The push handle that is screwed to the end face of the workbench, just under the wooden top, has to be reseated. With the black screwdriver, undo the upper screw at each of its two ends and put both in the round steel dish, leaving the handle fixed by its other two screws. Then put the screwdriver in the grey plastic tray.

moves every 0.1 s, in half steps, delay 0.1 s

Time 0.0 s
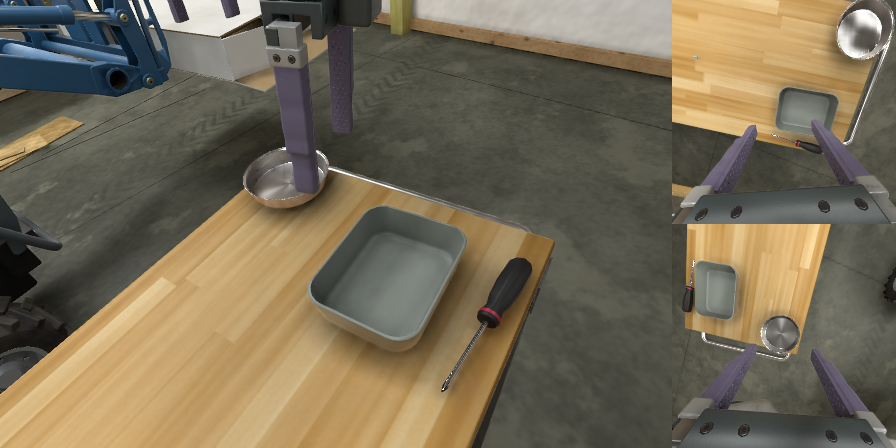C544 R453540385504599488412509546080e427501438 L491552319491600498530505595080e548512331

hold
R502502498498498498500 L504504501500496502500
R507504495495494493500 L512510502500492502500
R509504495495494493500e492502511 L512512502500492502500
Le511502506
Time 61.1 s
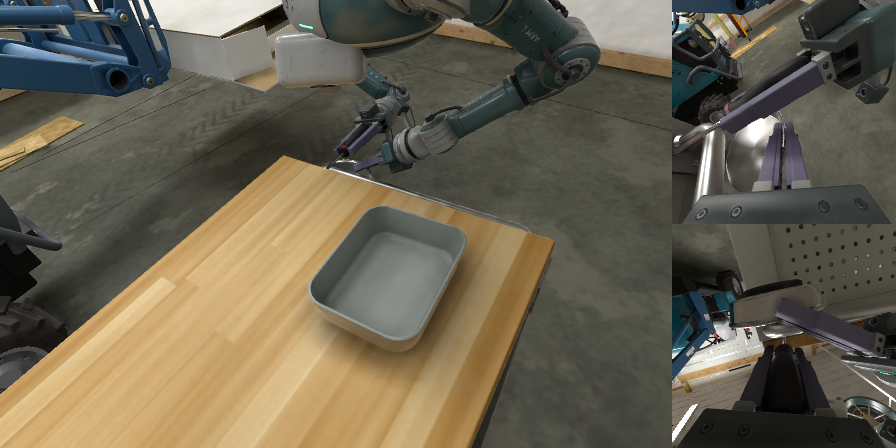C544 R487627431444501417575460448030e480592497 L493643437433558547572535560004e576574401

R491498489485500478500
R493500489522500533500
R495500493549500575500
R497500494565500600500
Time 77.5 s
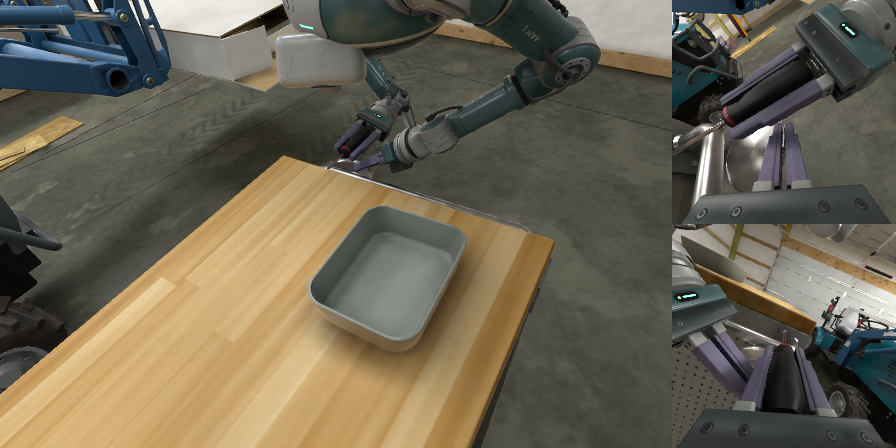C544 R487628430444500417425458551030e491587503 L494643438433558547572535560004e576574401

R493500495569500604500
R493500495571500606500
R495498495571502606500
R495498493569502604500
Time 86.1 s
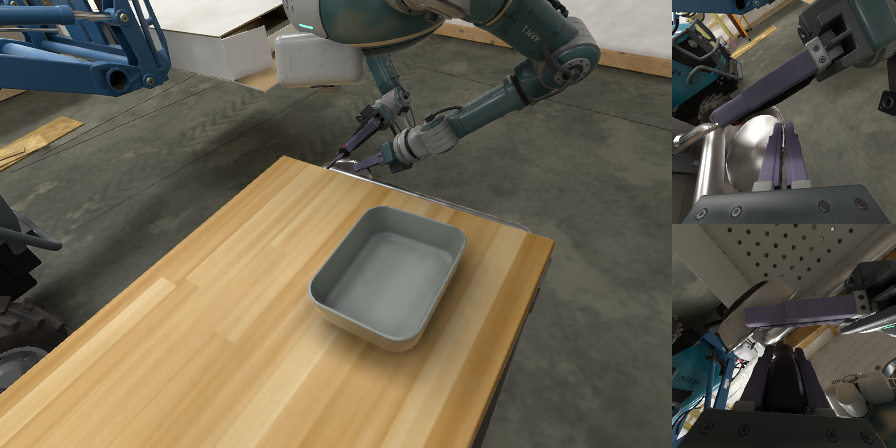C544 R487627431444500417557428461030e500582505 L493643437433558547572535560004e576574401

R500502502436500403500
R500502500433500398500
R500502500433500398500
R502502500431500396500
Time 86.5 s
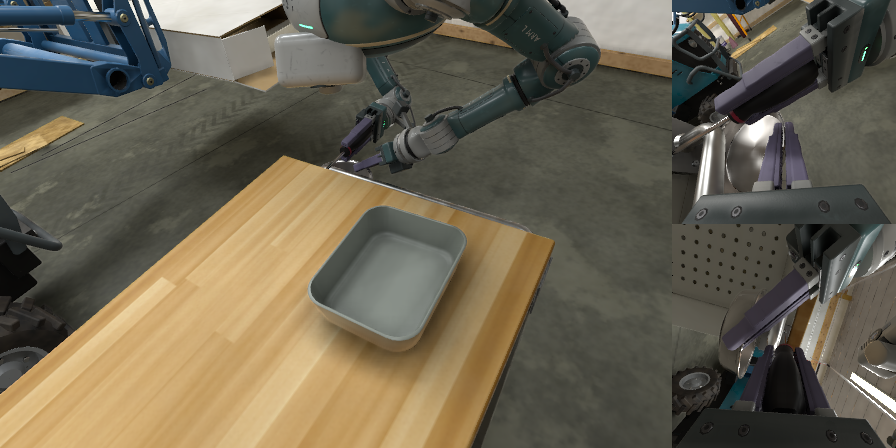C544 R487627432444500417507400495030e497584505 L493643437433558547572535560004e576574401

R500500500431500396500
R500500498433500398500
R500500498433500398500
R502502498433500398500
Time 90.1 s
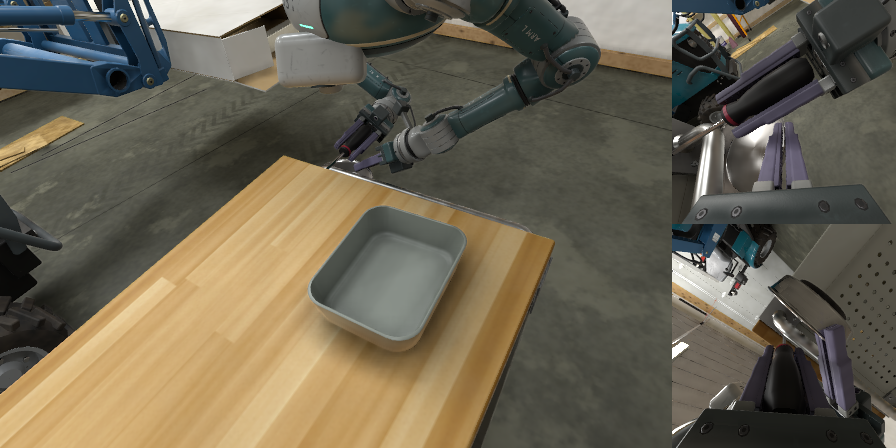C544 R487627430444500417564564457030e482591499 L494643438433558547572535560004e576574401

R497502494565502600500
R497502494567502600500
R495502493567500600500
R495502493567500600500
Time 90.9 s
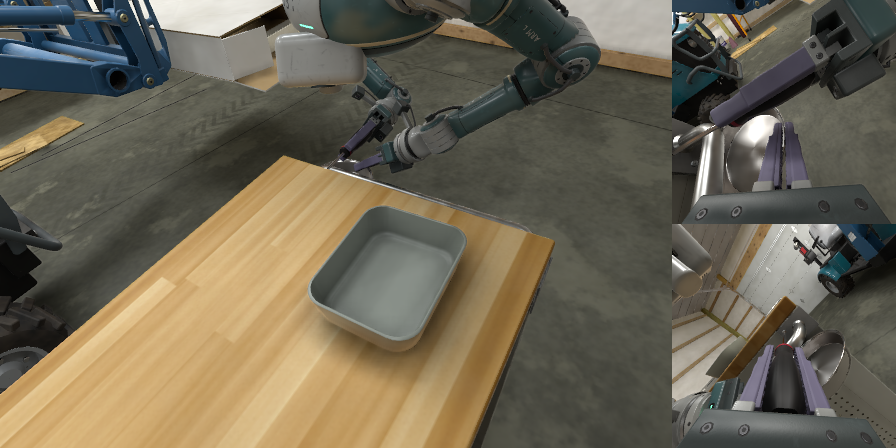C544 R487627430444500417446576537030e487589501 L494643438433558547572535560004e576574401

R493502495565500600500
R495502495567500600500
R495502495565502600500
R495500495567502600500
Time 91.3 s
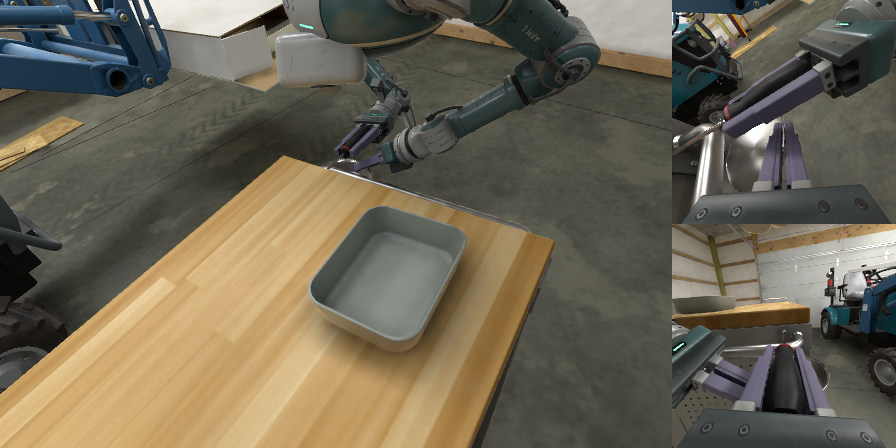C544 R487628430444500417417507556030e489588503 L494643438433558547572535560004e576574401

R495500495567502600500
R493500495567500600500
R493500495565500600500
R495500495567500600500
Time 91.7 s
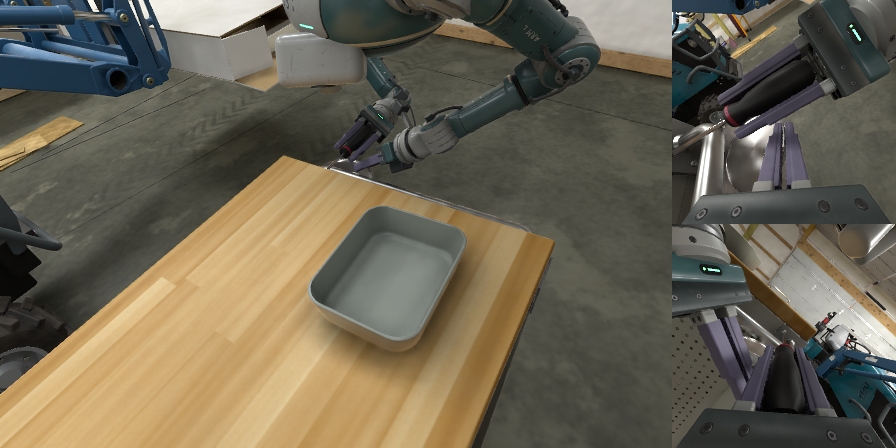C544 R487628431444500417438434542030e492586504 L494643438433558547572535560004e576574401

R495500495567502600500
R495500495564502595500
R495500495542500564500
R495500493520500529500
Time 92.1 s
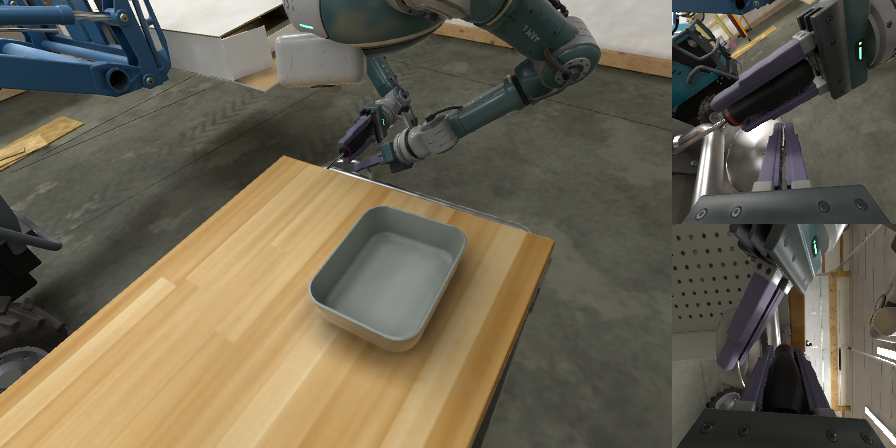C544 R487627431444500417494400504030e496584505 L494643437433558547572535560004e576574401

hold
hold
hold
R500500500
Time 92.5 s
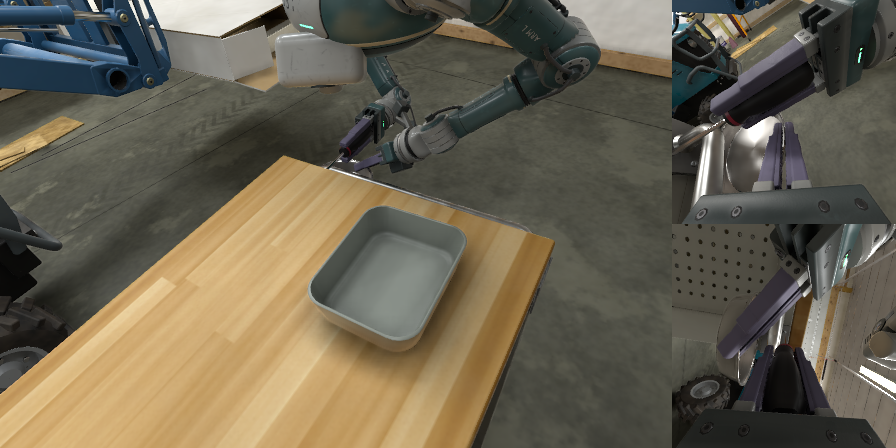C544 R487627431444500417506400496030e497584505 L494643438433558547572535560004e576574401

R503500506497500496500
R503502506476500465500
R503502506455500429500
R500502500440500407500
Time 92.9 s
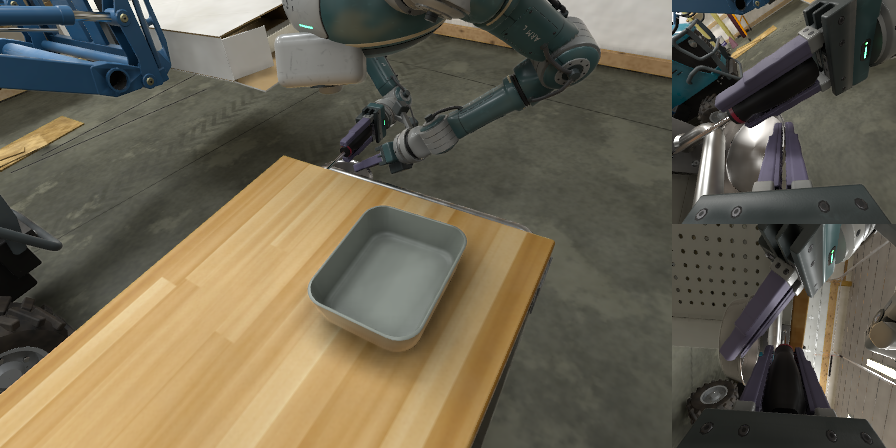C544 R487628432444500417492400505030e496584505 L493643437433558547572535560004e576574401

R500500500436502403500
R502500498434500402500
R502500500436500403500
R500500500434500402500
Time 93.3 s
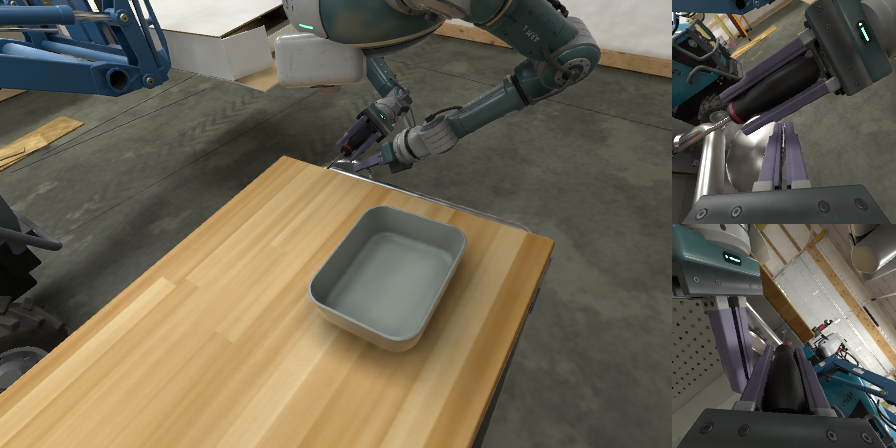C544 R488628431444500417436436543030e493586504 L493643437433558547572535560004e576574401

R500500500436500403500
R500500498434500402500
R502500498436500403500
R502498498436500403500
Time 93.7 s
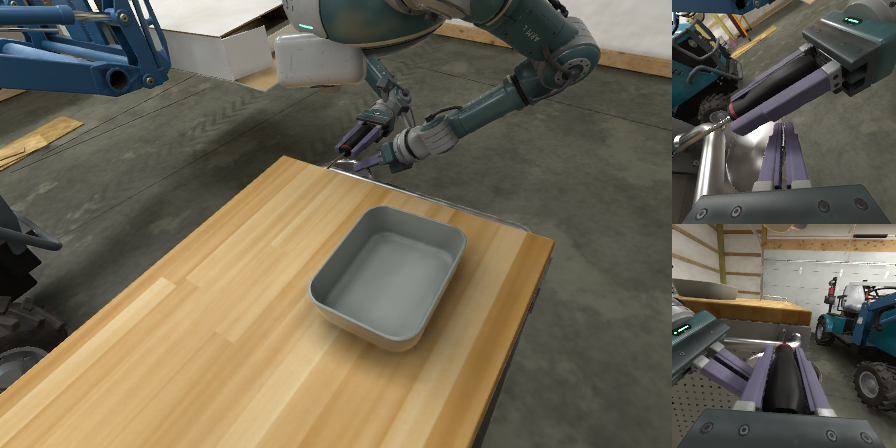C544 R488628431444500417418510556030e490587503 L493643437433558547572535560004e576574401

R500498500435500400500
R500498500436500403500
R500498500434500402500
R500498500436502403500
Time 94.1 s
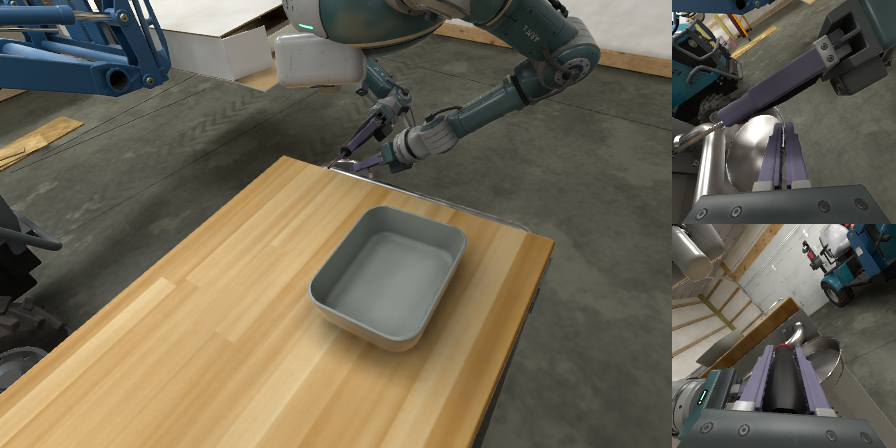C544 R488627431444500417448578535030e487589502 L493643437433558547572535560004e576574401

R500500500437500401500
R500498500436500403500
R498498500434500402500
R498498500436500403500
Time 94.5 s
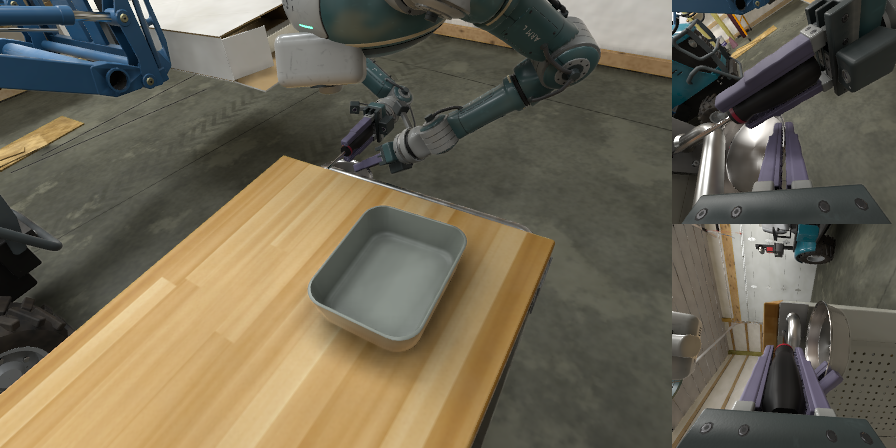C544 R488627431444500417509599494030e485590501 L493643437433558547572535560004e576574401

R500500500435500400500
R500500500437500401500
R500500500434500402500
R498500500436500403500
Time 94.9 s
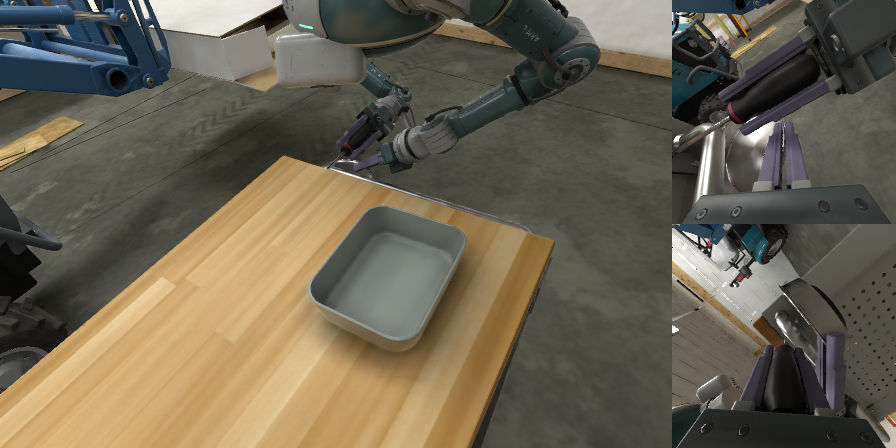C544 R488627431443500418565561455030e484591499 L493643437433558547572535560004e576574401

R498500502436500403500
R498500502436500403500
R500500502434500402500
R500500500434500402500
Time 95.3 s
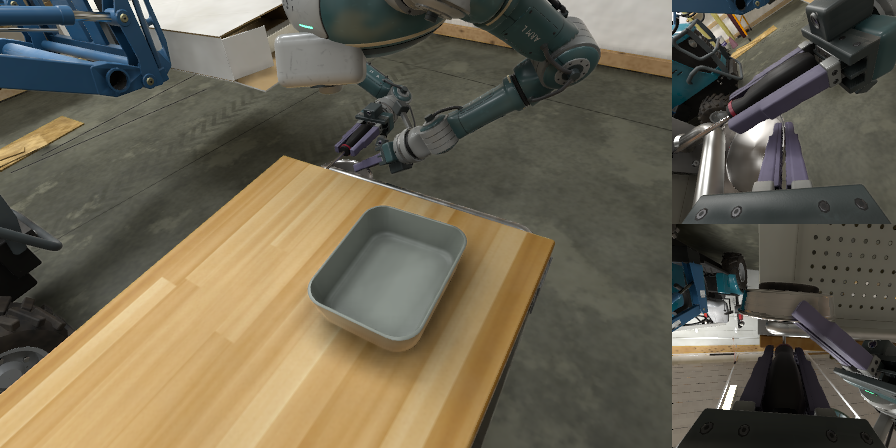C544 R487627432443500417582487444030e482592498 L493643437433558547572535560004e576574401

R498500498440500407500
R495500493460500438500
R491500489487500478500
R493500489518500529500
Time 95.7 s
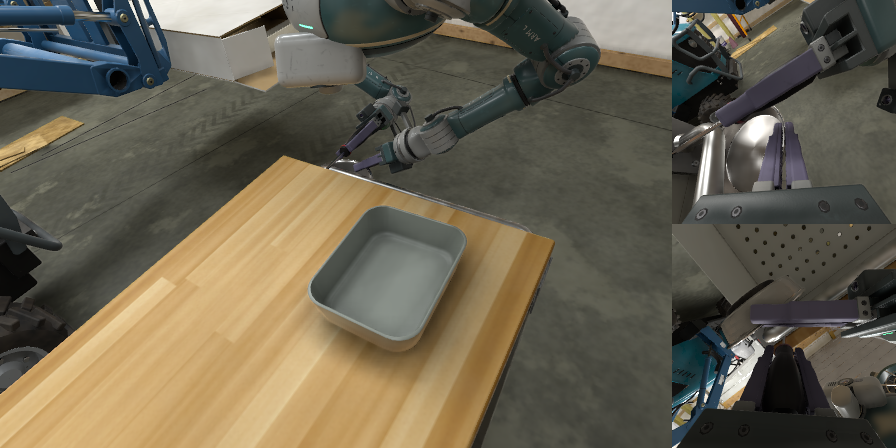C544 R487627431443500418561432458030e480592497 L493643437433558547572535560004e576574401

R495500493544500566500e498502498
R497500494559500589500
R497500494562500593500
R497500494564500595500
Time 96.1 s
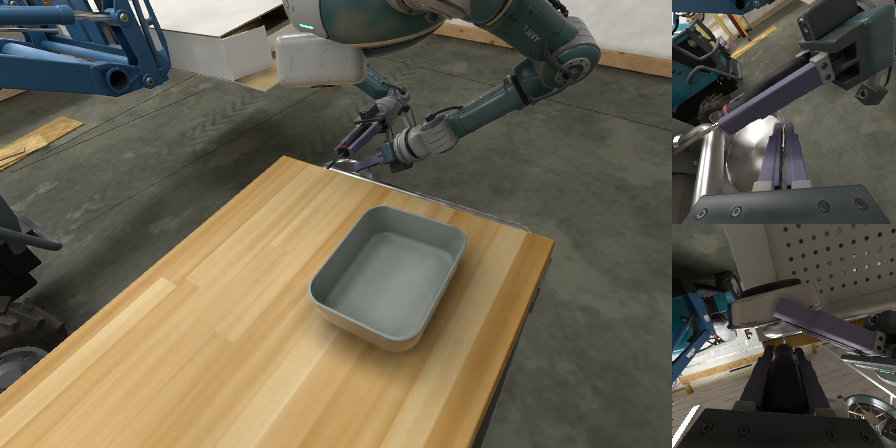C544 R487627431444500417580477445030e480592497 L494643438433558547572535560004e576574401

R497500494564502595500
R497500494564502595500
R497502494562500595500
R497502494562500595500
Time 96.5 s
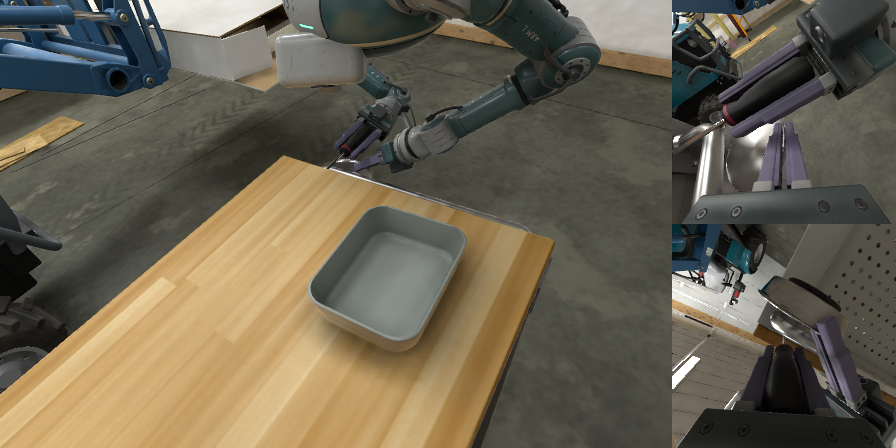C544 R487627431444500417571550451030e482592498 L494643437433558547572535560004e576574401

R497502494564500595500
R497500494564502593500
R497502494564502593500
R497502494562502595500
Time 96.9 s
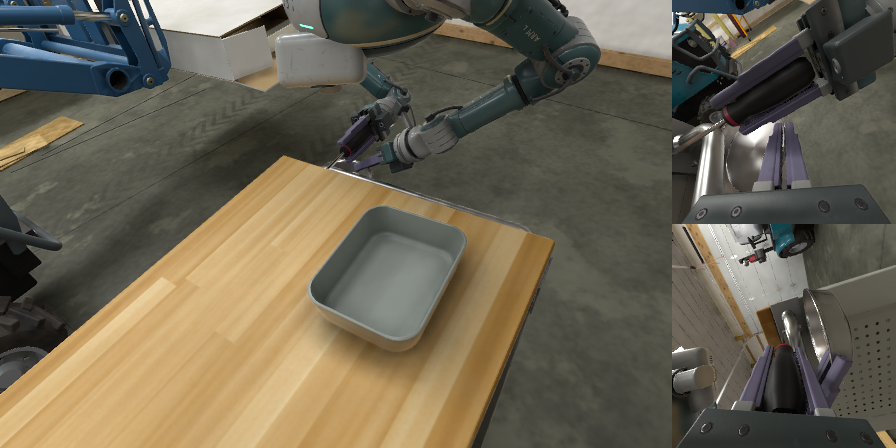C544 R487627430444500417524596484030e484591500 L494643438433558547572535560004e576574401

R495502493564500595500
R495502493564500595500
R495502495564500595500
R495502493564502595500
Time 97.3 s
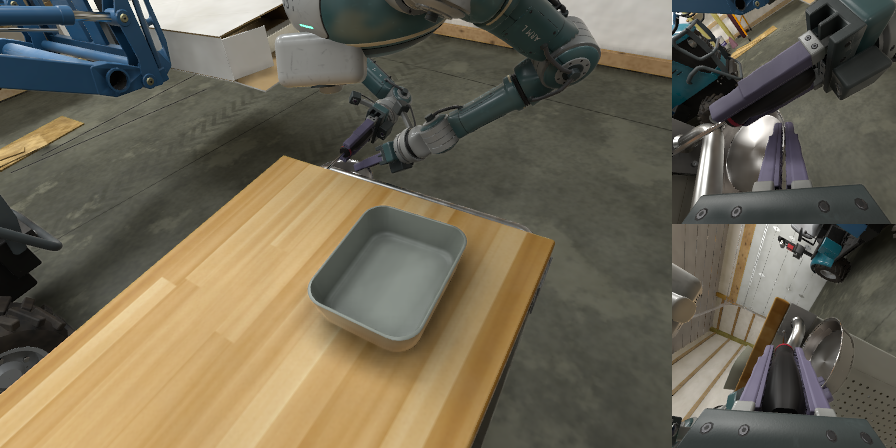C544 R487627430444500417463590525030e486590501 L494643438433558547572535560004e576574401

R495502493559502589500
R495502495540500560500
R495502495519500527500
hold
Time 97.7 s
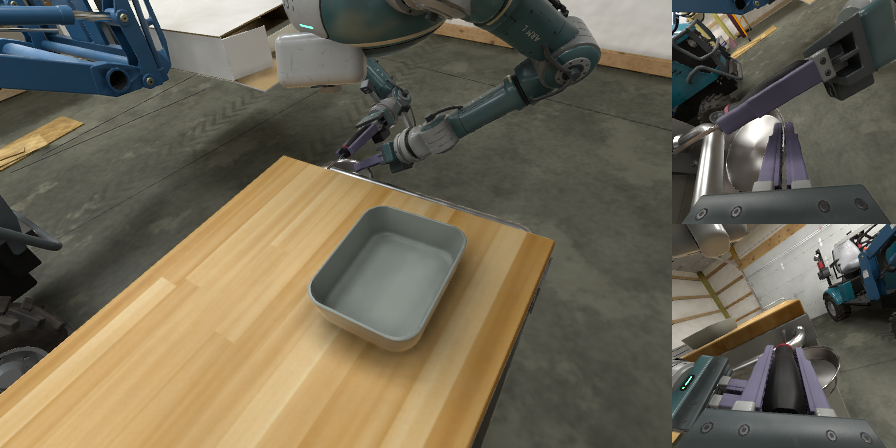C544 R487627430444500417429551548030e488589502 L494643437433558547572535560004e576574401

hold
L497500496
hold
L497500496
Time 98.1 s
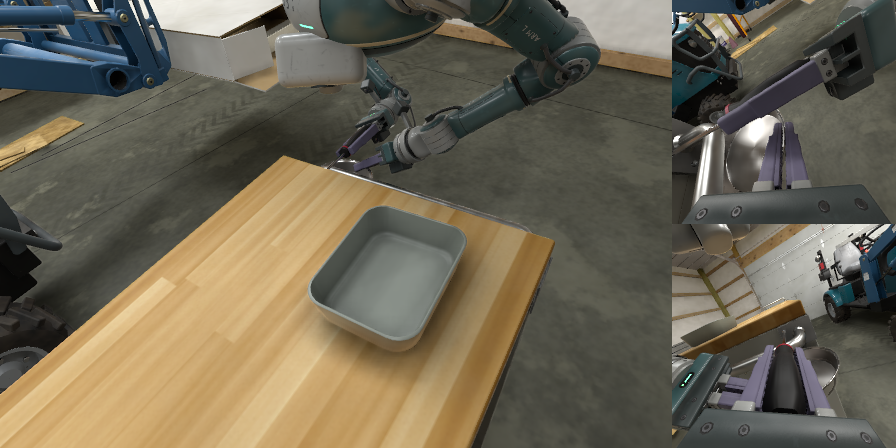C544 R487627430444500417428550549030e488589502 L493643437433558547572535560004e576574401

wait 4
L497498496
hold
hold
hold
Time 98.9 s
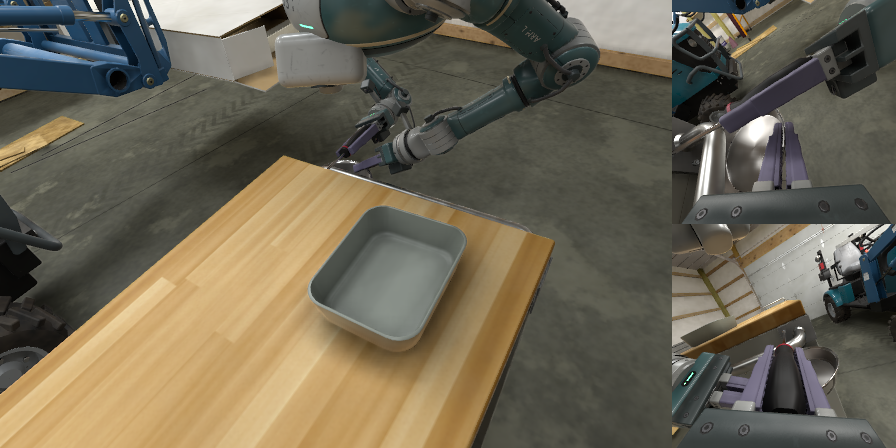C544 R487627430444500417428550549030e488589502 L493643437433558547572535560004e576574401

R498500500
R503500504
R508500513
R513500522
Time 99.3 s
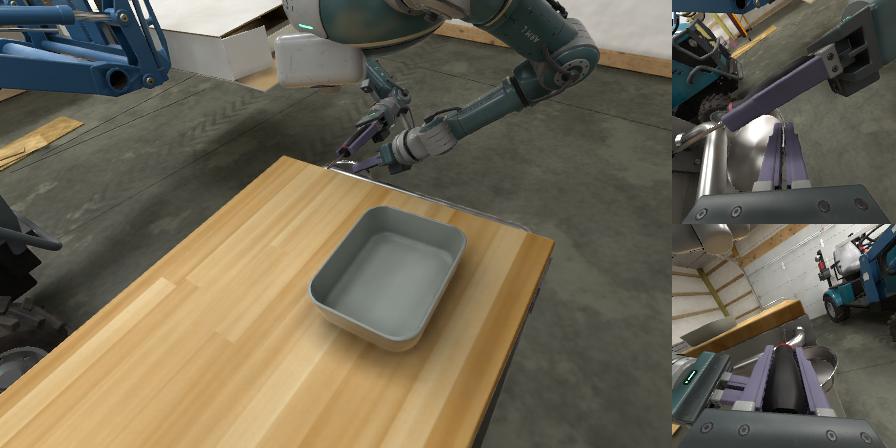C544 R488628431444500417428549549030e488588502 L493643436433558547572535560004e576574401

R512500518 L500498500
hold
hold
hold
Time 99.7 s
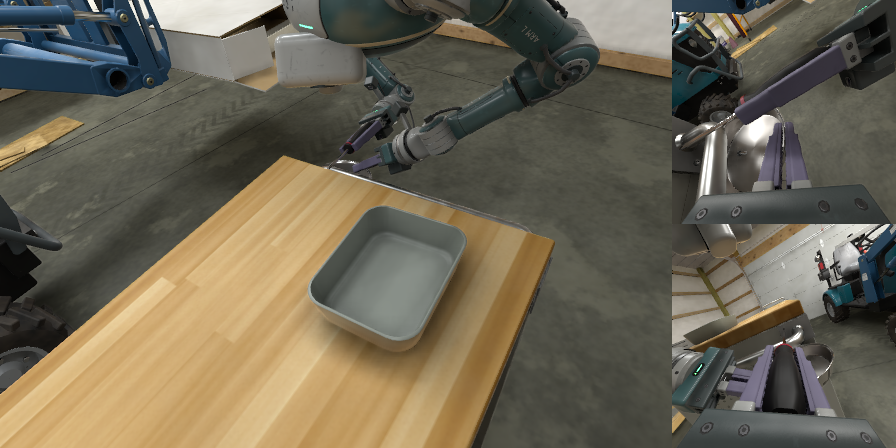C544 R489628434444500417428549549030e489588503 L493643437433558547572535560004e576574401

L501500504
L507500509
L518498515
L530498516
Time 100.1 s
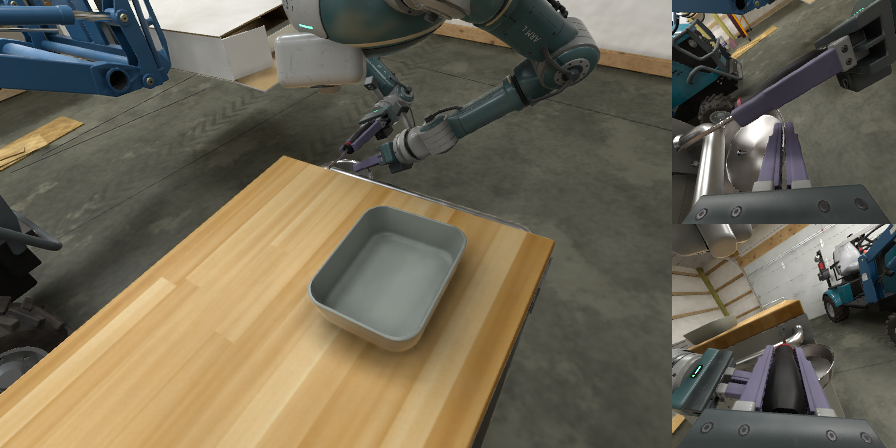C544 R489628434444500417428549549030e489588503 L494643438433558547572535560004e576574401

L549498515
L559498510
L570498505
L576502502
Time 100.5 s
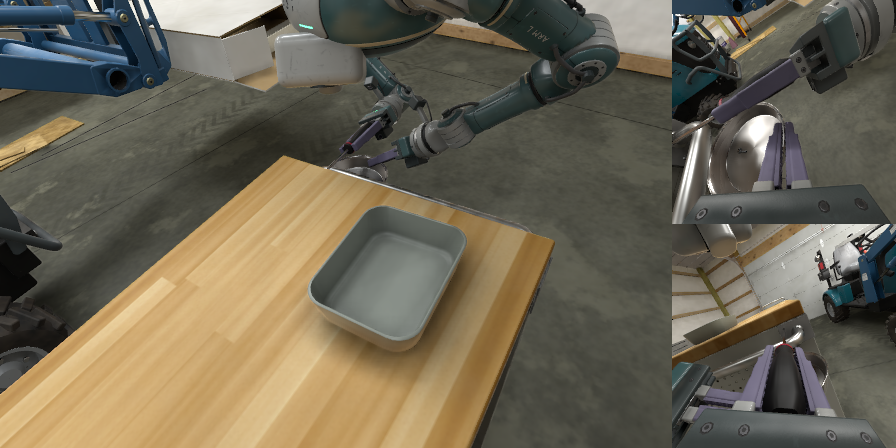C544 R489628434444500417428549549030e489588503 L503643440433558547572535560004e579571394

L583506497
L581502495
L573496500
L566496503
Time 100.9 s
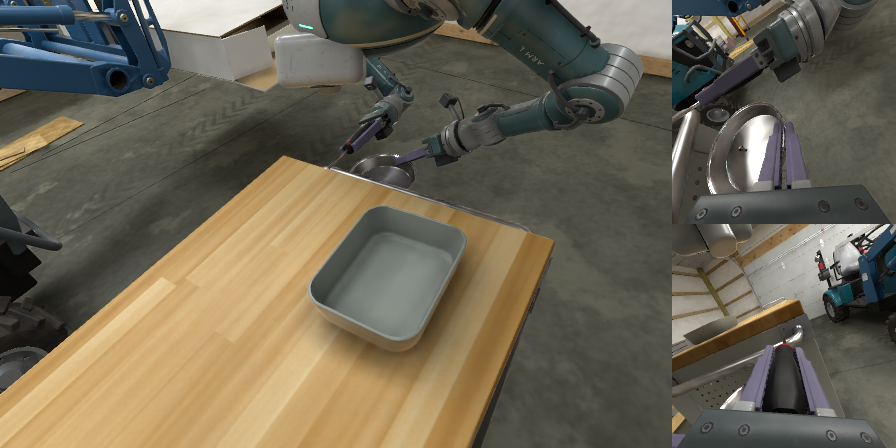C544 R489628434444500417428549549030e489588503 L519643439433558547572535560004e576573373

L548498502
L530498502
L514500502
hold
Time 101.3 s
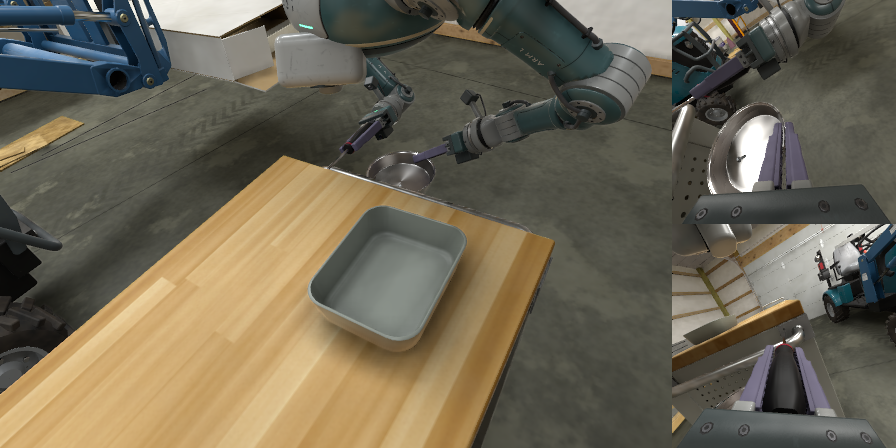C544 R489628434444500417428549549030e489588503 L528643439433557547572535560004e576572370

hold
hold
hold
L500498500
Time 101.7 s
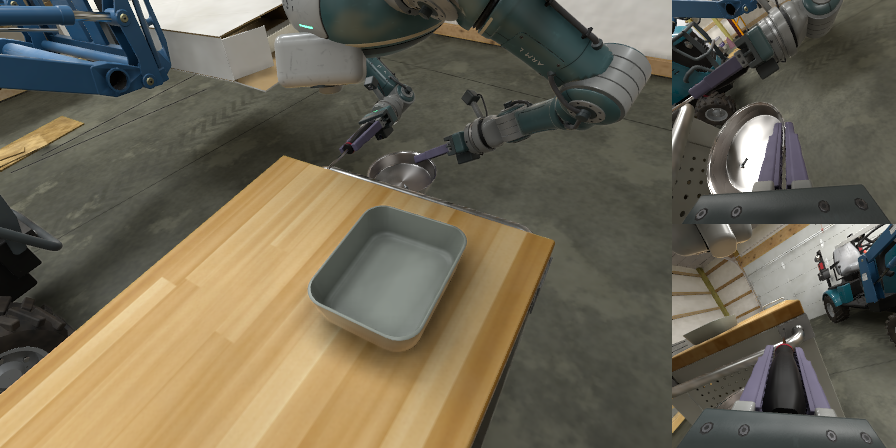C544 R489628434444500417428549549030e489588503 L528643440433557547572535560004e576572370

L502500502
hold
hold
hold
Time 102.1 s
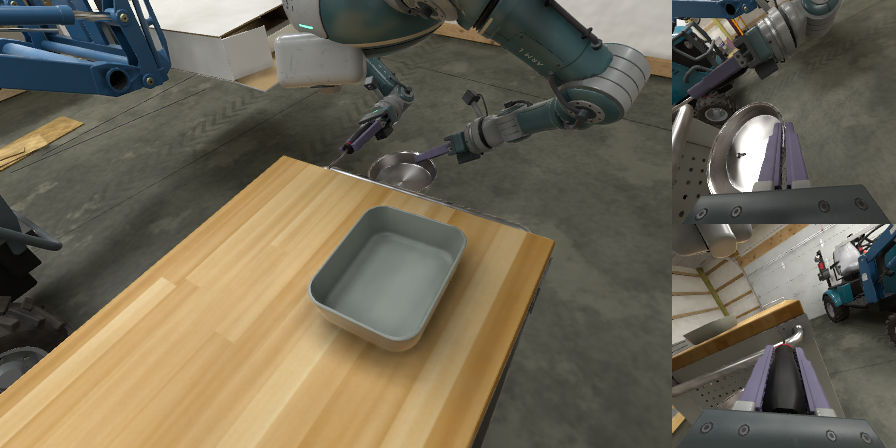C544 R489628434444500417428549549030e489588503 L528643440433557547572535560004e576572371

hold
R500492500e495496495 L500490500e504488501
R500480500e495482495 L500478500e504476501
R500464500e498466498 L500464500e502462500
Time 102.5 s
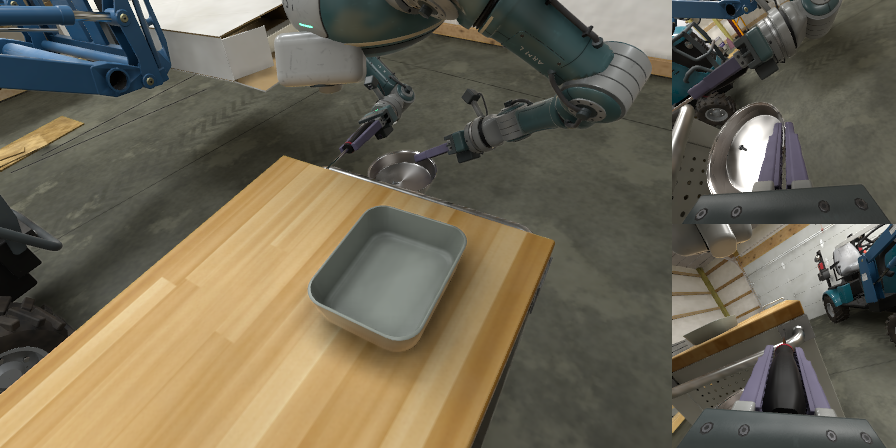C544 R489627434444500417428549549030e489588502 L528642440433557547572535560004e576572371

R500452500e499454504 L500452500e502452498
R500440500e497450510 L500440500e504444497
R500444500e497452506 L500444498e504446497
R500450500e500454502 L500450500e500452498
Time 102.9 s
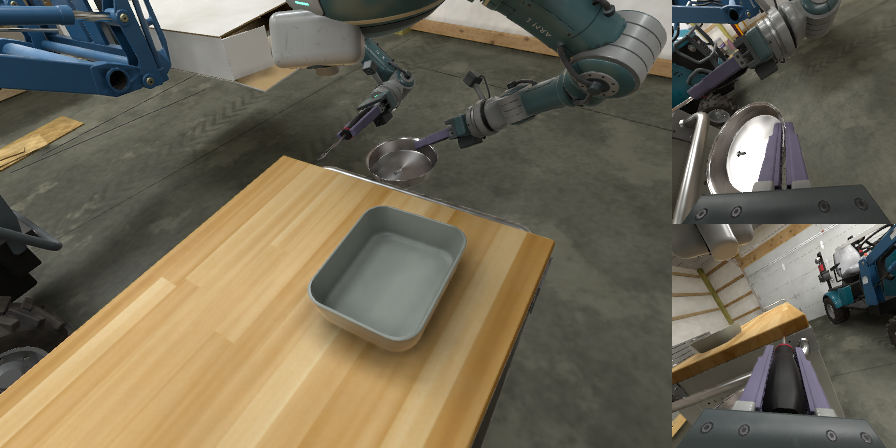C544 R489617434443500418428549549030e488580503 L528632440433558547572535560004e577563371

R500458500e503456496 L498456500e498456500
R500454500e500454498 L498454500e500454500
R500452500e500452500 L500450500e502450500
R500452500e500452500 L500452500e500452500
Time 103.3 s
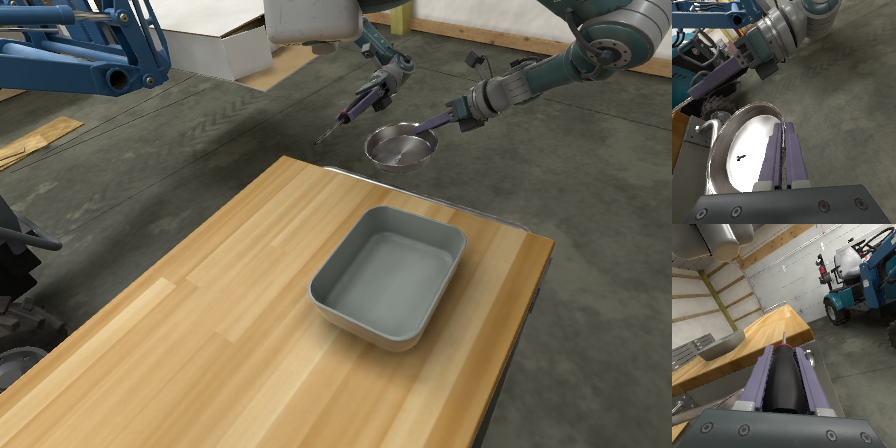C544 R489607434444500417428549549030e488570503 L528623440433558547572535560004e577554370

R500454500e502452500 L500452500e500452500
R500454500e502454498 L500454498e500454500
R500460500e503456496 L500458500e498456500
R500468500e503462490 L500468500e496464501
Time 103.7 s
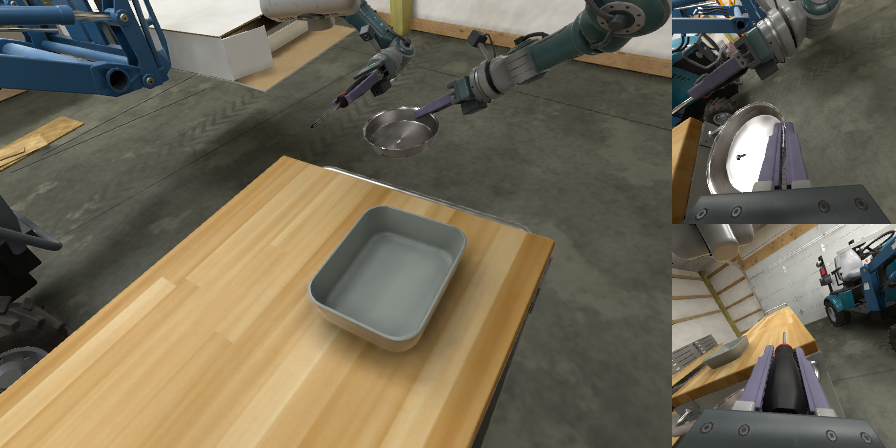C544 R489598434444500417428549549030e488561503 L528614440433558547572535560004e577544371

Re503476492
L500494500
R500500500
hold
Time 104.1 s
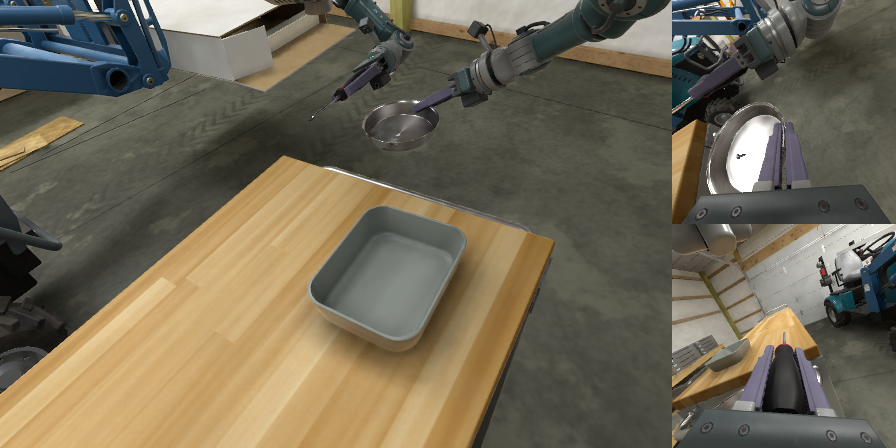C544 R489596434444500417428549549030e489556502 L528611440433557547572535560004e576540371

hold
hold
R497498508 L493492495500498500500
R492498517 L480484487500496500500
R483498534502498500500 L459472474500492502500
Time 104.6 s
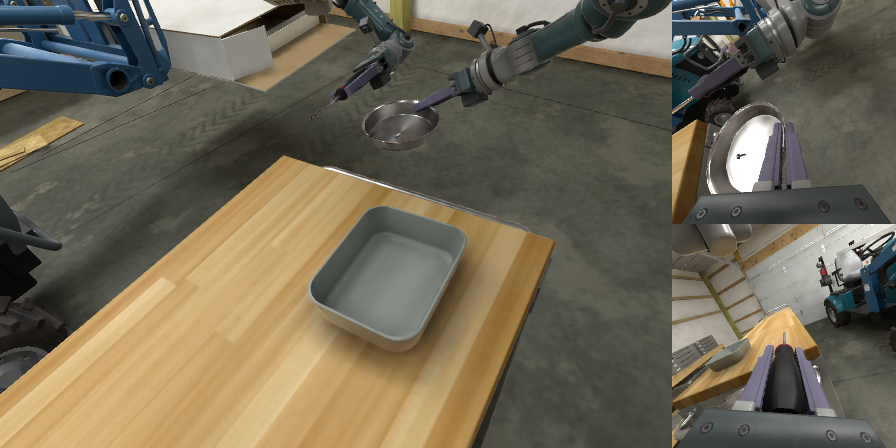C544 R489595434444500417428549549030e489556502 L528611440433558547572535560004e577539371

R478498547504496503500 L440462464500490502500
R474498557504496503500 L420456451500486502500
R474498555504496503500 L407454443498482502500e507484493
R480498544 L398458436498480502500e492502483
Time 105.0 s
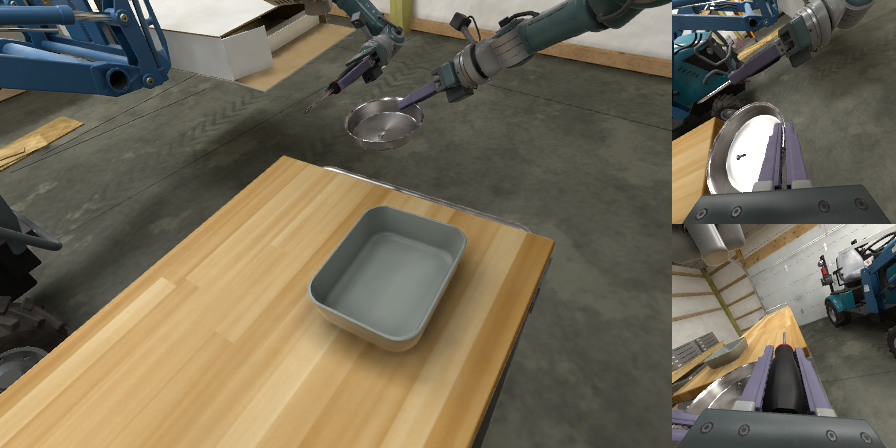C544 R486595442445501416427548549030e484553508 L517605433430558543568534565004e579535369

R486500528 L394466435500480502500e477522477
R492500511500500500500 L392476433499480504500
R497500504 L394482435500480502500
L395492438500480502500
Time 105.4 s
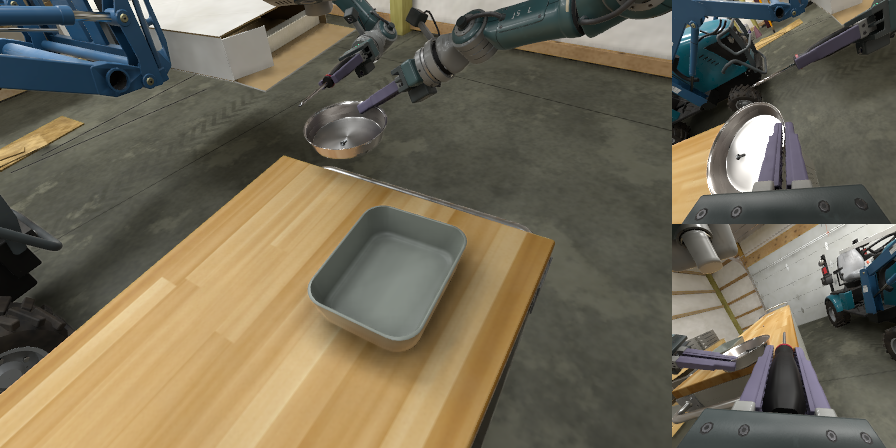C544 R483595449446502416426547548030e481551511 L497598421425557533559535573004e575538365

L395504438500480500500
L409518443498482502500e436546481
L425528454498486502500e445536489
L450534467498490502500e464526501
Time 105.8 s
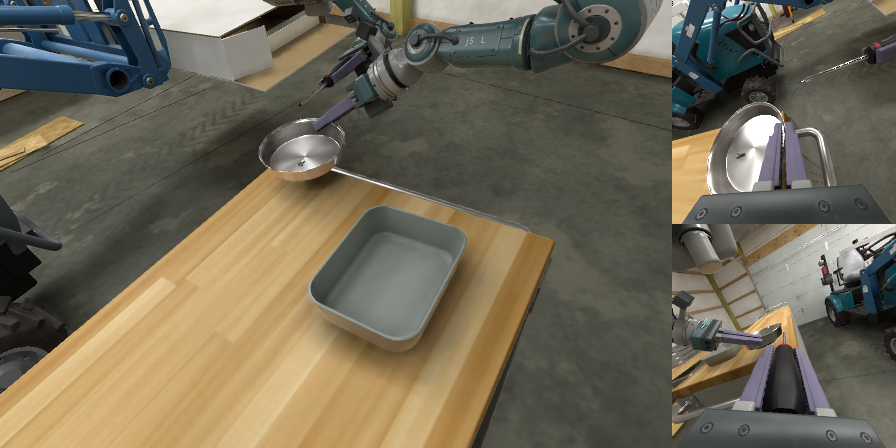C544 R483595449446502416426547548030e481551511 L477599409421557523549535580004e564547361

L470536480500494500500e480518511
L489530490e492512513
L496522497e499508510
L502514500e501504508
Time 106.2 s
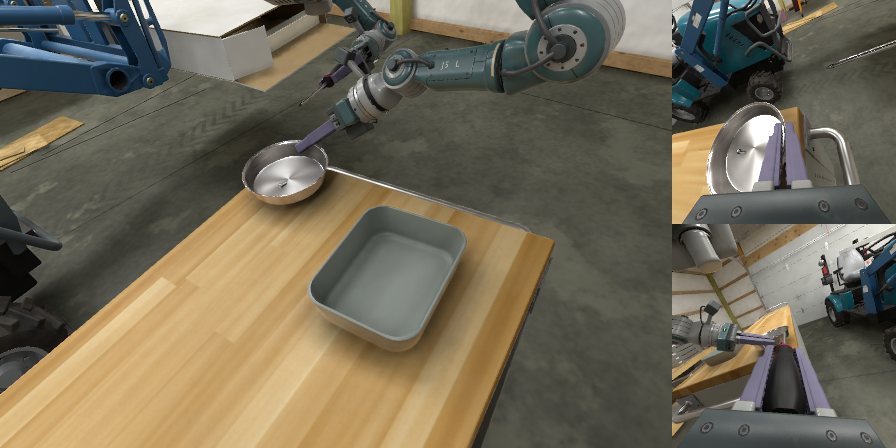C544 R483595449446502416426547548030e481551511 L469605405420557519545535582004e558552362

L500508500500500498524e499502506
L500504500500500498500e500500502
hold
hold
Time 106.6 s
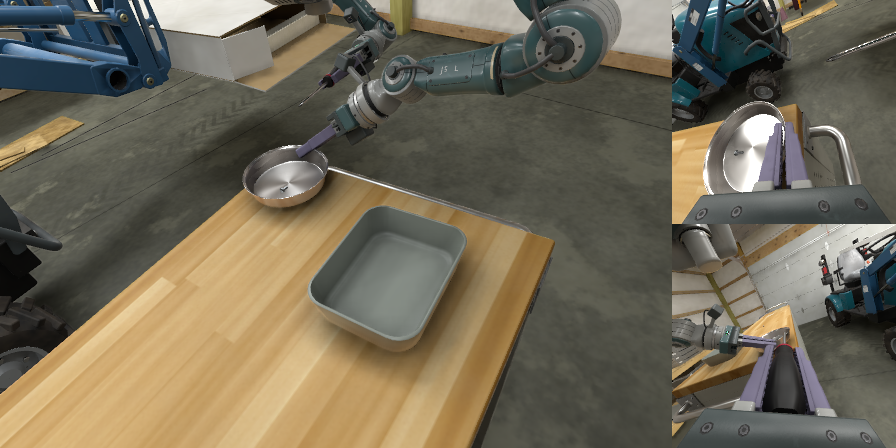C544 R483595449446502416426547548030e481551511 L469607405420558519545535582004e558552363

hold
hold
hold
hold
